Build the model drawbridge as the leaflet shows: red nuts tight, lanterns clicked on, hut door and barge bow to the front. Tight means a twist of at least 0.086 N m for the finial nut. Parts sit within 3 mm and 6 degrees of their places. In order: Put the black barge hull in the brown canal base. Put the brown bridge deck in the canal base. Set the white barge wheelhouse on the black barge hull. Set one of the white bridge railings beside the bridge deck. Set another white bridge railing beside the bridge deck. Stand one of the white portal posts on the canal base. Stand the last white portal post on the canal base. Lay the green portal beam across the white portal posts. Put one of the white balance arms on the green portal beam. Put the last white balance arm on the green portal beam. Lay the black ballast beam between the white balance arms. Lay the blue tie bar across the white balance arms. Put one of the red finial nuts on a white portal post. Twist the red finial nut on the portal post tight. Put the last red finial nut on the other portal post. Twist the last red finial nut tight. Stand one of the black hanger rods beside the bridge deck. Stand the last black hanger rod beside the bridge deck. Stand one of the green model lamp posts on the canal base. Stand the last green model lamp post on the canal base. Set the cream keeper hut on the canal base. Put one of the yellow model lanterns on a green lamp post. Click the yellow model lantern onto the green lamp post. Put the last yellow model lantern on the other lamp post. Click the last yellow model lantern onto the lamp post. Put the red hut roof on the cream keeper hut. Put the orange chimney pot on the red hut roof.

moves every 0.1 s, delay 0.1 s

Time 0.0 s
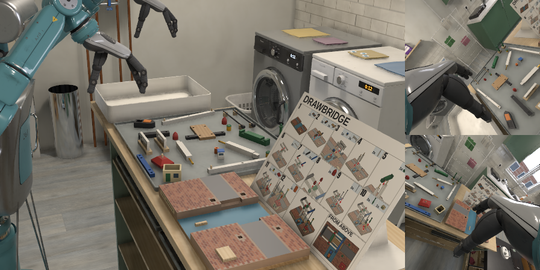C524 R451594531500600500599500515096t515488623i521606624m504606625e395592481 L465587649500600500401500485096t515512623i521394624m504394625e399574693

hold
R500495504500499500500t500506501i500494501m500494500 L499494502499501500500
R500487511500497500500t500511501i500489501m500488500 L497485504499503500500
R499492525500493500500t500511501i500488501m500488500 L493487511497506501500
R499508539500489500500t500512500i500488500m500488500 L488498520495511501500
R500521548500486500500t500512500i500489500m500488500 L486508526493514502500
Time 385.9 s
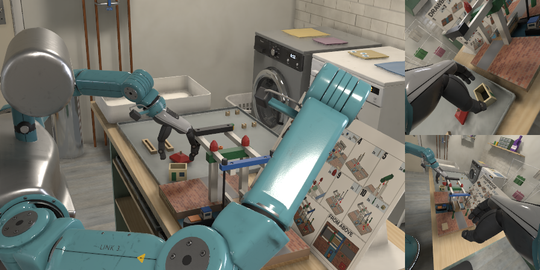C524 R533599436466593515539500592032t515523624i521570625m504570625e501600369 L486653562500600500400500498063t515493625i521415626m504414626e396612594

hold
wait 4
L500506500500501500500
L500513500
L500517501
L500516500
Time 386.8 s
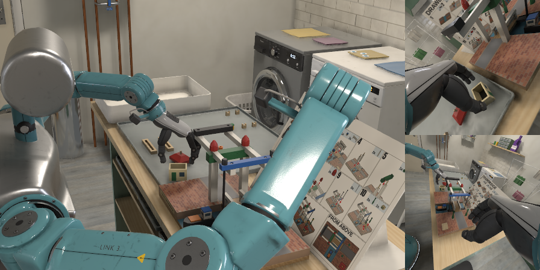C524 R533599436466593515539500592032t515523624i521570625m504570625e501600369 L486656562500600500400500499063t515493625i521415626m504414626e396613594

L500513500
L500509500
L500505500
hold
hold
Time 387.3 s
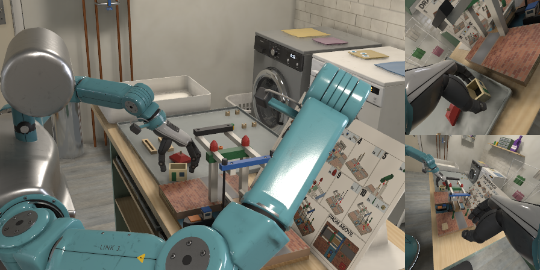C524 R533599436466593515539500592032t515523624i521570625m504570625e501600369 L486662563500600500400500499063t515493625i521415626m504414626e395615594

Lt500498500i500502500m500503500
Lt500495500i500504500m500505500
Li500504500m500505500
Lt500496500i500505500m500505500
Lt500496500i500505500m500505500
Lt500496500i500505500m500505500
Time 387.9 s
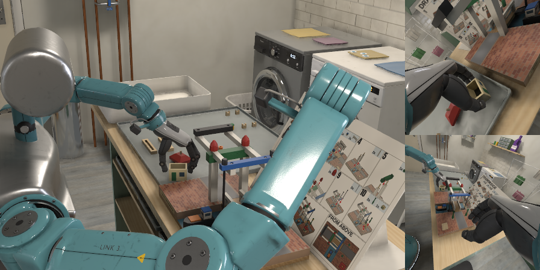C524 R533599436466593515539500592032t515523624i521570625m504570625e501600369 L486662562500600500400500499054t515488625i521419626m504420626e395615594

Lt500496500i500505500m500506500
Lt500501500i500506500m500501500
Lt500497499i500502499m500501499
Lt501489499i500505499m500503499
Lt501481497i499508498m500506498
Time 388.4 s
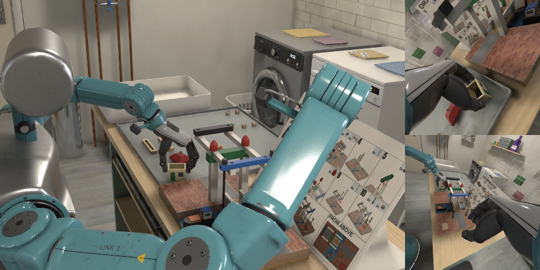C524 R533599436466593515539500592032t515523624i521570625m504570625e501600369 L486662562500600500400500499048t515487625i521425626m504424626e395615594

Lt501480497i499511498
L500499500i499512498m500508498
L500495500t501481497i500513498
L500490500
L500487500i500512498
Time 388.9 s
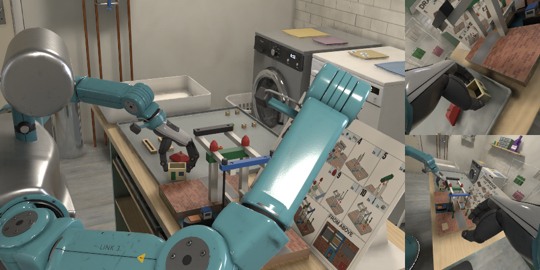C524 R533599436466593515539500592032t515523624i521570625m504570625e501600369 L486661562500600500400500499045t515485624i521425625m504425625e395615594

L500488500
L500493500
hold
hold
hold
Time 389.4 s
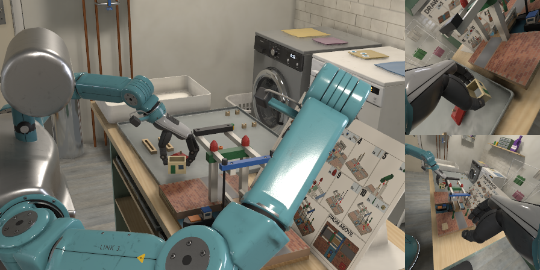C524 R533599436466593515539500592032t515523624i521570625m504570625e501600369 L486657562500600500400500499045t515485624i521425625m504425625e396614594

hold
L499489495500502500500
L496479488500504500500
L491481472500508500500
L487490458500512501500
L485495451500515501500e511494499
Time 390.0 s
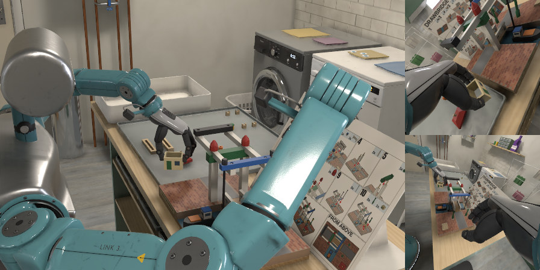C524 R533599436466593515539500592032t515523624i521570625m504570625e501600369 L483650554500600500400500508045t515485624i521425625m504425625e396612594

L484497448500516500500e512492499
L484497447500516500500e518492498
L485497448499516501500e524492496
L490497447499516501500e532491494
L495497446499517500500e539489490
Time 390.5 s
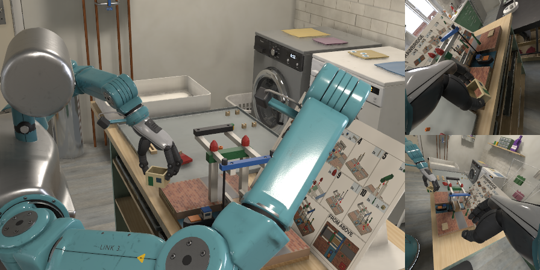C524 R533599436466593515539500592032t515523624i521570625m504570625e501600369 L474648526499600500407499537045t515485624i521425625m504425625e406608593

L503497446499518500500
L511496448500518500500
L519496450500518500500
L526496453499518500500
L532497457499518500500
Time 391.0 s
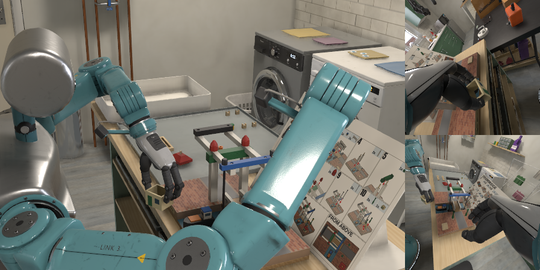C524 R533599436466593515539500592032t515523624i521570625m504570625e501600369 L479646497499600501425499566045t515485624i521425625m504425625e431603582

L537497461499517500500e540501467
L540497464499516500500
L542497466499515499500
L543497467499515499500
L543498468500515499500
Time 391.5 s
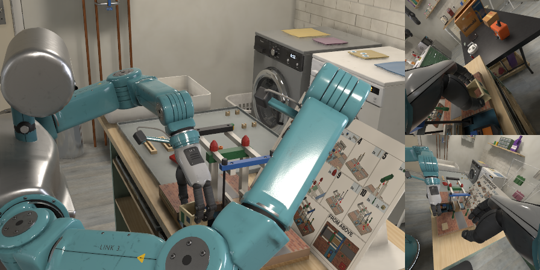C524 R533599436466593515539500592032t515523624i521570625m504570625e501600369 L499644476499600500449499586045t515485624i521425625m504425625e453605563

L537505472500513499500
L528513479500510499500
L516516490
L506516498500501499500e501507498
L501513501e499504503
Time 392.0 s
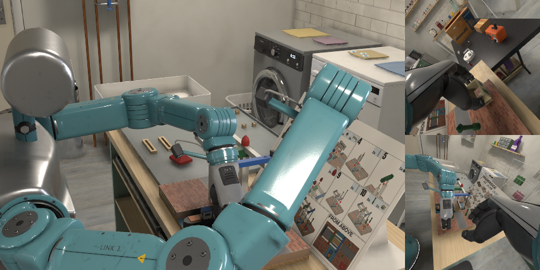C524 R533599436466593515539500592032t515523624i521570625m504570625e501600369 L513649464499600501465499594045t515485624i521425625m504425625e464611543

L500509501
L500505501
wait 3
L500500500
hold
hold
L500501500
L501503500499500500500
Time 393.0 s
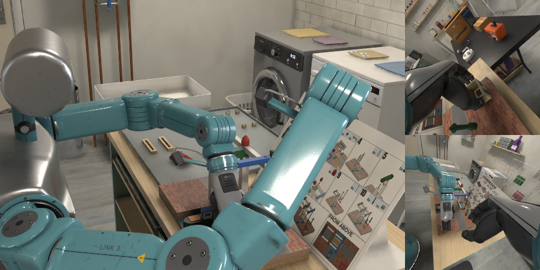C524 R533599436466593515539500592032t515523624i521570625m504570625e501600369 L513653464499600500465499594045t515485624i521425625m504425625e464613544

L501505500
L500505500
L500504500
L500503500
L500504500
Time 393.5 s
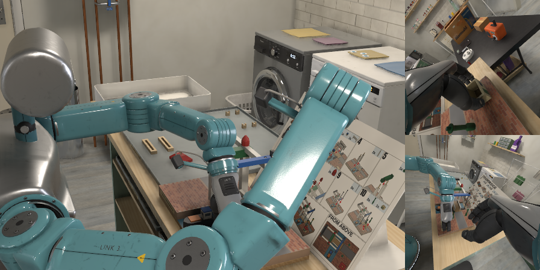C524 R533599436466593515539500592032t515523624i521570625m504570625e501600369 L514655464499600499465500594045t515485624i521425625m504425625e464614544

L500504500
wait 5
Lt500490499i500506499m500504499
Lt500499500i500501500m500501500
Lt500501500i500499500m500499500
Lt500501500i500498500m500498500
L500501500t500502500i500498500m500498500
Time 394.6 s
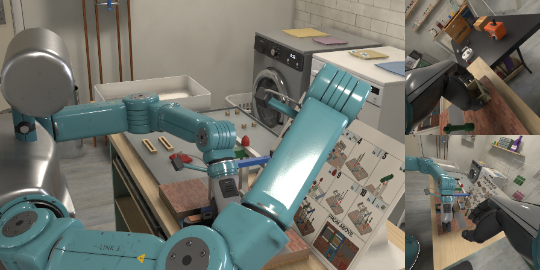C524 R533599436466593515539500592032t515523624i521570625m504570625e501600369 L514656464499600500465500594048t515487624i521424625m504424625e464615544

Lt500502500i500497500m500497500
Lt500504500i500495500m500495500
Lt500501500
L500500500
hold
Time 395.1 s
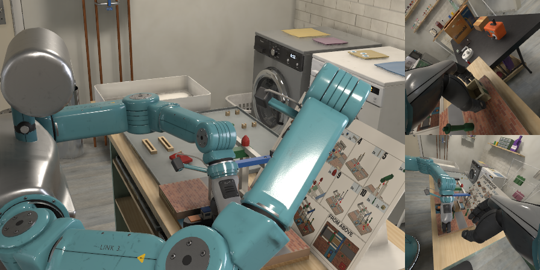C524 R533599436466593515539500592032t515523624i521570625m504570625e501600369 L514656464499600500465500594056t515490624i521418625m504418625e464615544

L500494500t500502500i500497500m501497500
L500483500
L500471500m500497500
L500462500
L500454500e499473493
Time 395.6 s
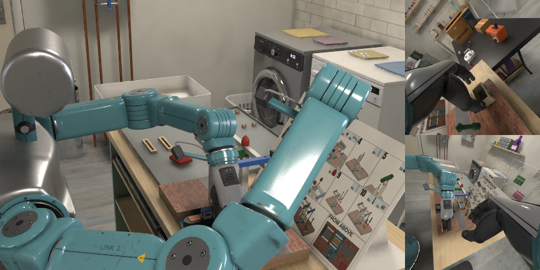C524 R533599436466593515539500592032t515523624i521570625m504570625e501600369 L513647464499600500465500594061t515491624i521415625m504415625e464612544

L500449500e498470491
L500447501e497471490
L500448503e497471488
L502452511500498500500
L503458523500496500500
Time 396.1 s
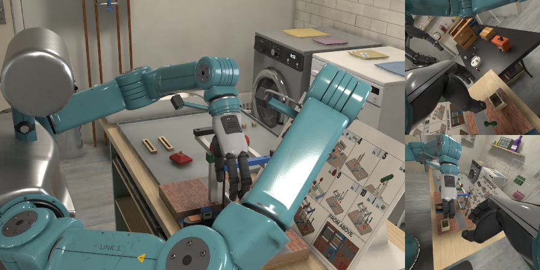C524 R533599436466593515539500592032t515523624i521570625m504570625e501600369 L514619466499600500465500594061t515491624i521415625m504415625e463597539

L505471537500495500500
L506486547500493500500
L507497552500492500500
L507502553501492500500e489504528
L507504552501492500500e488502526
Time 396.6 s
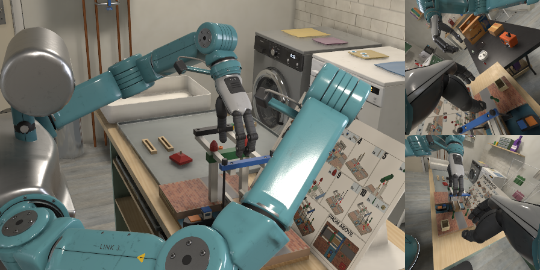C524 R533599436466593515539500592032t515523624i521570625m504570625e501599369 L517609488500600499454501589061t515491624i521415625m504415625e458592548

L507504552500492500500e487504525
L507504552500492500500e488505522
L507504552500493500500e490504518
L507505552501493501500e490505515
L507504552501492500500e490504514
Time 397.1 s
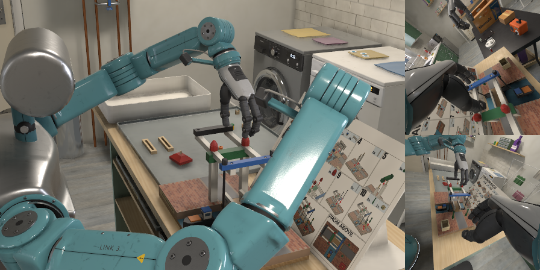C524 R533599436466593515539500592032t515523624i521570625m504570625e501600369 L522611517500600499441500581061t515491624i521415625m504415625e451595561

L507504552501492500500e491503511
L508504553500492500500e492501508
L508504552500492500500
L507504552501492500500
L507506551501492500500
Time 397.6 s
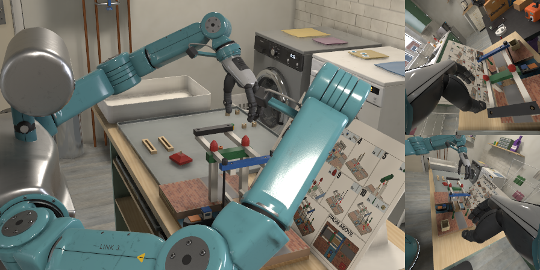C524 R533599436466593515539500592032t515523624i521570625m504570625e501599369 L526614545499600499430500571061t515491624i521415625m504415625e448596566

L507509551501493500500
L506516545501493500500
L505523534501495500500
L504529524501496500500
L503533515
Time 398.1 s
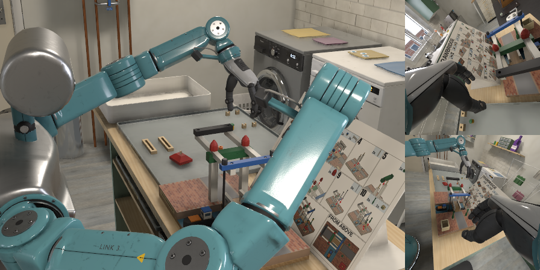C524 R533599436466593515539500592032t515523624i521570625m504570625e501600369 L529622569499600499422500562061t515491624i521415625m504415625e451597563

L501535509
L501536503500499499500
L500536500e488522518
L500536500e490518513
L500535500
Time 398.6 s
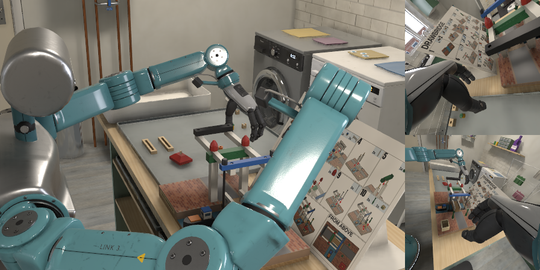C524 R533599436466593515539500592032t515523624i521570625m504570625e501600369 L530642572500600500421500561061t515491624i521415625m504415625e447609571

L500531500
L500522500
hold
L500502500
hold
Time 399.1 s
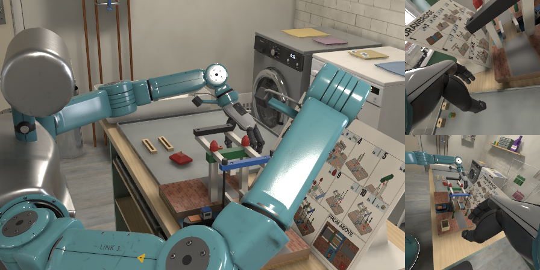C524 R533599436466593515539500592032t515523624i521570625m504570625e501600369 L530653572500600500421500561061t515491624i521415625m504415625e445616574

hold
B504501500
B514506500
B528512500
B540517501
B547520501
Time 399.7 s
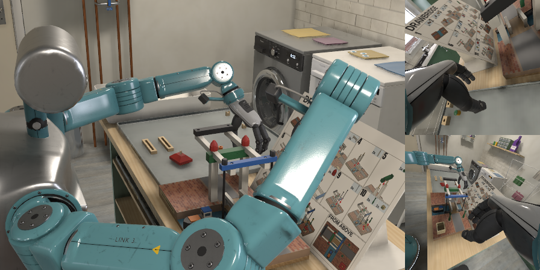C524 R540599442466593515539499592032t515523624i521570625m504570625e505600374 L536653578500600500421500561061t515491624i521415625m504415625e449616579

B549522501
B546521501
B539517500
B528512500
B514506500
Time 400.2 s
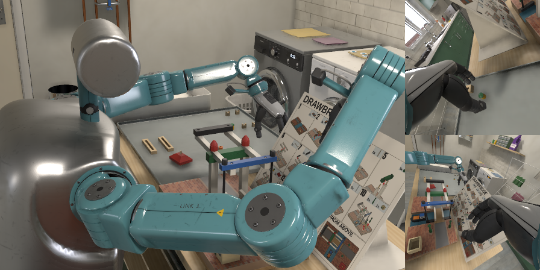C524 R559599463466593515539500592032t515523624i521570625m504570625e525600394 L556654599500600499420500560061t515491624i521415625m504415625e469616599

hold
hold
hold
hold
hold
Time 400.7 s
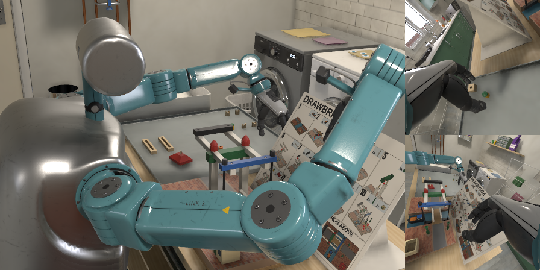C524 R560599463466593515539500592032t515523624i521570625m504570625e528600397 L557653599500600500420500560061t515491624i521415625m504415625e471616601

hold
L500501499t500499500i500501500m500501500
L500507498t500494500i500506500m500506500
L500513497t500488500i500512500m500512500
L500514498t500488500i500512500m500512500
L500512499t500489500i500511500m500511500
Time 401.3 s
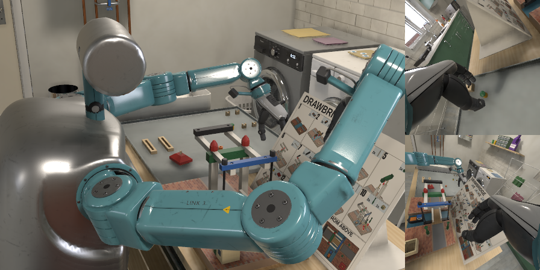C524 R560599463466593515539500592032t515523624i521570625m504570625e528600397 L557657599500600500420500560046t515484625i521424626m504423625e471617602

Lt500497500i500505500m500505500
L500502500t500497500i500503500m500504500
Li500502500m500501500
Lt501493498i500506499m500503499
Lt500498500i500501500m500501500
Li500499500
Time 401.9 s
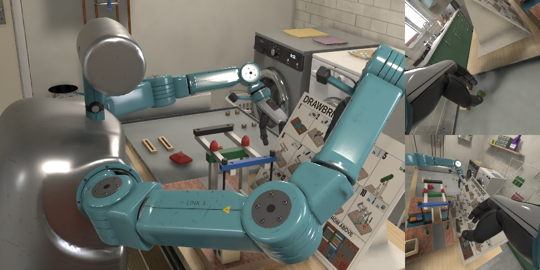C524 R560599463466593515539500592032t515523624i521570625m504570625e528600397 L557659598500600500420500560028t515475624i521433625m504431625e470619602

hold
hold
hold
L500508500501501500500
L500516500
L500518500
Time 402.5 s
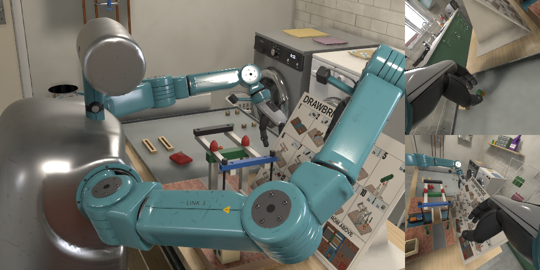C524 R560599463466593515539500592032t515523624i521570625m504570625e528600397 L557662599500600501421500561028t515475625i521432625m504432625e470620602

L500512500
L500506500
L500502500
hold
Lt500496500i500503500m500503500
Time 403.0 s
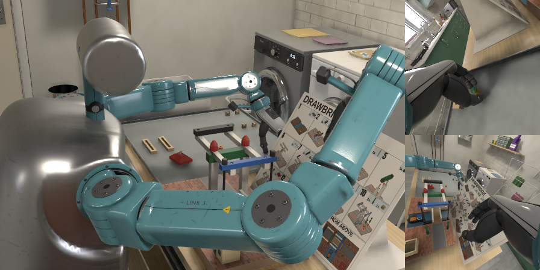C524 R560599463466593515539500592032t515523624i521570625m504570625e528600397 L557666599500600501421500561028t515475625i521432625m504432625e470623602

Lt500494500i500505500m500505500
Lt500494500m500505500
Lt500495500i500505500m500505500
Lt500495500i500505500m500505500
Lt500495500i500505500m500505500
Lt500495500i500505500m500505500
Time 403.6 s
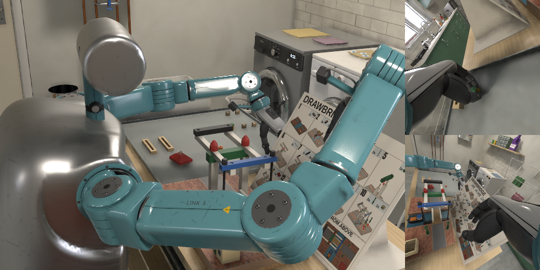C524 R560599463466593515539500592032t515523624i521570625m504570625e528600397 L557666599500600501421500561013t515467625i521439625m504439625e470623602

Lt500499500i500501500m500501500
Lt501493498i499504499m500502499
Lt501487495i499507497m500503498
L500499500t502483494i499510496m501505497
L500495500t501485494
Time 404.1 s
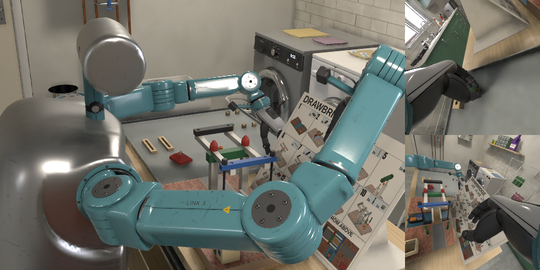C524 R560599463466593515539500592032t515523624i521570625m504570625e528600397 L557666599500600501421500561008t515464625i521441626m504441626e470623602

L500489500t500487496m501506498
L500487500t500490497i500506498
L500489500
L500493500
hold
